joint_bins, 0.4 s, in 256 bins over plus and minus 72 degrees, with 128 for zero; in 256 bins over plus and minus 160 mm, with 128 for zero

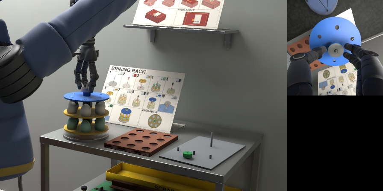R joints 125 1 -100 110 -67 29 113, 543 226 1025, 1 3 -100, 1 100 3, 54, tips 0 -39 176, 15 37 178, -15 37 178. Torso joints 563. Base. Camera -305 -1405 1358, 56 80 -20, 82 -57 4

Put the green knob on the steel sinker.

130 129 129 127 127 130 127 83 128 131 128 128 124 128 128 125 128 128 128 128 128
